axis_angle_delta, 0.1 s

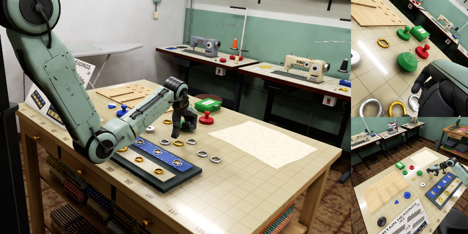R 345 540 42, 0 0 -100, 26 96 0, 29, tips 22 23 129, 22 90 130, 8 52 89, -14 48 79. Base. Camera 540 -622 595, -18 91 -37, 97 22 7

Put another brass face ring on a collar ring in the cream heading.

position: -0.3 0.0 -1.4; gripper: 2.9; index: 0.0 -0.1 0.0; middle: 0.0 0.0 0.0; ring: 0.0 0.0 0.0
base: 0.0 0.0 0.0
